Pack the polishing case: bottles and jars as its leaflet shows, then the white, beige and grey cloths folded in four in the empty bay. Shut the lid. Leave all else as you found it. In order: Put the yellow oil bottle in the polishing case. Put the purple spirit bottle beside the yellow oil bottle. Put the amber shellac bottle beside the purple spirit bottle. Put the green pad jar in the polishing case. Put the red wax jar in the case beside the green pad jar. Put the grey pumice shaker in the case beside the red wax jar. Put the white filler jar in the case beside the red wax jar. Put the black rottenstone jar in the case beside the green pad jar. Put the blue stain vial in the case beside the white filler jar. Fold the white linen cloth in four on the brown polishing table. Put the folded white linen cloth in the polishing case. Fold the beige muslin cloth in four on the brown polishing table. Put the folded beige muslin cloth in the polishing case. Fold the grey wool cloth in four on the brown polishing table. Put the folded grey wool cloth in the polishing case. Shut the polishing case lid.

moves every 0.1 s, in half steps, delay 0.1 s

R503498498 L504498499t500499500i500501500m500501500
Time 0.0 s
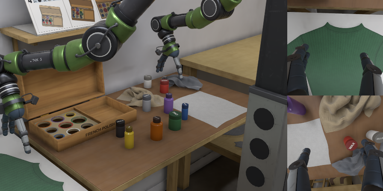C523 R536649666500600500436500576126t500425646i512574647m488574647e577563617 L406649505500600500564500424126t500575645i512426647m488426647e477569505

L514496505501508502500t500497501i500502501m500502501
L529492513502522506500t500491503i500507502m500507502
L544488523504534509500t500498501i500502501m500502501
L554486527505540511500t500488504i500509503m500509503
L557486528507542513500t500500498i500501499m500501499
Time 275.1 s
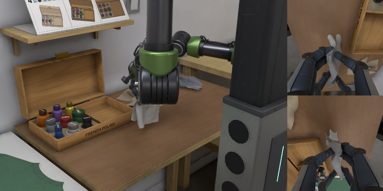C523 R517643586488599499566507425000t500494642i512506645m488506645e617585541 L500643571504599512433493574000t500506640i512489645m488491644e514586467

B500513500
hold
hold
hold
hold
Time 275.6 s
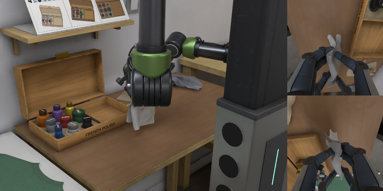C523 R514643583488599498566507425000t500494642i512506645m488506645e612585537 L497643569503599512434493574000t500506640i512489645m488491644e509587463

hold
hold
R484502496501498501500 L484504496501500501500
R469508498503498503500 L470508497503498503500
R453514501504496504500 L456514498504496504500
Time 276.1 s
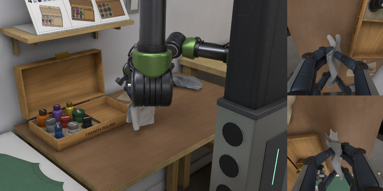C523 R512644583487599499567507426000t500494642i512506645m488506645e611585538 L496644568503599512434493574000t500506640i512489645m488491644e510586463

R443516500506496505500 L448516498506496505500
R439518501506496505500 L441518500506496505500
R436518504506496505500 L438518503506496505500
R437518513 L440518510506496505500
R440518521503498503500 L441518519
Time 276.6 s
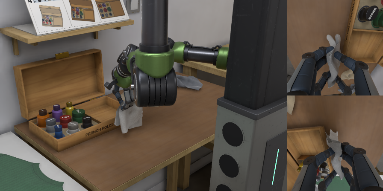C523 R500648584484599502568512428000t500494642i512506645m488506645e603587542 L484647569500599516432488572000t500506640i512489645m488491644e511586462

R446518532 L446520529
R451518539 L449520538
R455518543 L452518543501500501500
R457518544 L454518544
R458520546 L457518544
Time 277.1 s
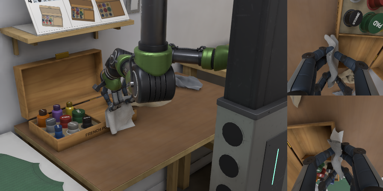C523 R489652591484599503569513429000t500494642i512506645m488506645e591587546 L473652576498599517431486571000t500506640i512489645m488491644e510587471

R455522546 L458520543
R457522544 L457522544
R457524544 L457524544
R459524544 L458524546
R459526544 L458526543
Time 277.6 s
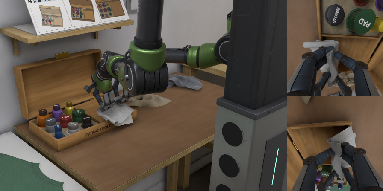C523 R479657601484599503569513429000t500494642i512506645m488506645e579586552 L463657586498598517431486571000t500506640i512489645m488491644e506587483

R459528544 L459528541
R461530543 L459530541
R461534540 L461532540
R461536540 L461534540
R463538540 L463536537
